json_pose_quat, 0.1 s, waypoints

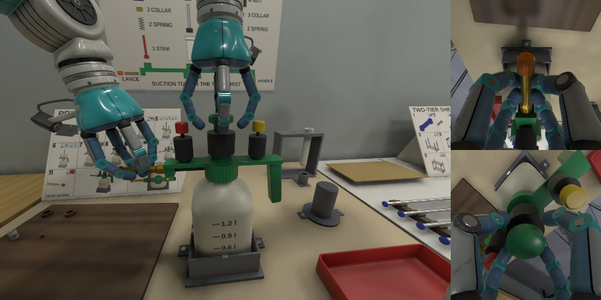R 354 -205 274, -1 0 -100, -85 53 1, 51, tips 0 -32 123, 32 0 123, 0 32 123, -32 0 123. L 427 -87 197, -14 -21 -97, 96 21 -19, 12, tips 0 13 122, 12 0 122, 0 -13 123, -14 0 123. Base. Head -38 20. Camera 151 -57 315, 75 -58 -34, -61 -79 0
{"right": {"position": [0.354, -0.205, 0.274], "rotation": [0.002, 0.486, -0.874, -0.002], "gripper": 0.051, "thumb": [0.000, -0.032, 0.123], "index": [0.032, 0.000, 0.123], "middle": [0.000, 0.032, 0.123], "ring": [-0.032, 0.000, 0.123]}, "left": {"position": [0.427, -0.087, 0.197], "rotation": [0.010, 0.615, 0.778, -0.130], "gripper": 0.012, "thumb": [0.000, 0.013, 0.122], "index": [0.012, 0.000, 0.122], "middle": [0.000, -0.013, 0.123], "ring": [-0.014, 0.000, 0.123]}, "base": [0.000, 0.000, 0.000], "head": [-0.658, 0.341]}

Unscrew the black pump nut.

{"right": {"position": [0.354, -0.205, 0.275], "rotation": [0.004, 0.151, -0.988, -0.003], "index": [0.030, 0.000, 0.123], "ring": [-0.031, 0.000, 0.123]}, "left": {"position": [0.427, -0.086, 0.198], "rotation": [0.012, 0.612, 0.780, -0.129], "gripper": 0.000, "thumb": [-0.002, -0.002, 0.113], "index": [-0.005, 0.001, 0.111], "middle": [-0.007, 0.008, 0.110], "ring": [0.008, 0.001, 0.110]}, "base": [-0.001, 0.000, -0.001], "head": [-0.654, 0.339]}
